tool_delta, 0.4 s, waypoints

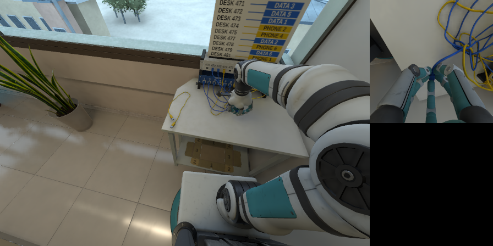R 276 490 432, 22 97 10, 94 -24 25, 18, tips 0 -11 146, 14 -2 146, 9 11 147, -16 21 145, -10 -3 147. Base. Camera 616, 0 81 59, 100 0 0

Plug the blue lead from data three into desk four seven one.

R564448449488525434486t500515491i478505486m484479483r513483489l521508484 B500500500
